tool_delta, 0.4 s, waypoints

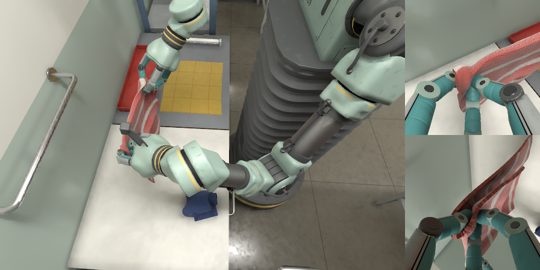R -171 487 432, -58 74 -34, 76 34 -55, 1, tips 0 -6 147, 8 7 147, -6 6 147. L -184 488 228, -69 59 42, 21 -39 90, 0, tips 0 5 148, 11 -7 148, -5 -2 148. Base. Camera 1556, -1 88 48, 100 1 0

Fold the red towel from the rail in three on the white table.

R530531526495504503543t500531477i465477465m536477464 L457481512501495498550t500468476i460523463m539522460 B500500500
